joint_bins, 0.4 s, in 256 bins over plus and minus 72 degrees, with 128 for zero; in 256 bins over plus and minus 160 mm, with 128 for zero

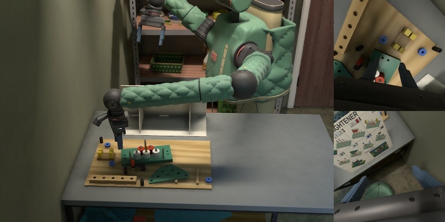R joints 139 41 -102 127 -67 67 -135, 550 -22 329, 33 27 -90, 64 -77 0, 110. L joints 115 47 -119 82 108 -82 23, 891 398 96, 0 0 -100, -13 -99 0, 49. Torso joints 445. Base. Camera 1323 1780 1140, -36 -77 -53, -90 44 -2

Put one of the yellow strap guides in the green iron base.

128 128 128 128 128 128 128 255 121 117 132 113 129 128 98 113 129 128 128 128
